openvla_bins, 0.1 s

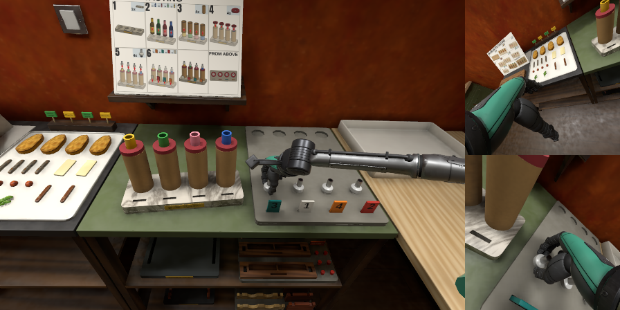R 111 93 693, -5 78 62, -11 -62 78, 27, tips 15 25 125, 24 67 125, 6 68 125, -10 40 66, -21 39 60. L -496 132 279, -4 78 62, 37 59 -72, 96, tips 15 12 123, 21 -106 124, 4 -106 125, -13 -107 122, -28 -104 102. Base. Head -22 33. Camera 536, 4 -78 -62

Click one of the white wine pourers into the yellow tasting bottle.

128 122 123 128 128 128 22 130 138 123 127 123 126 128 123 126 128 128 128 128 128 128 128 128 128 128 128 128 255 128 128 128 128 128 128 128 128 128 128 128 128 128 128 128 128 128 128 128 128
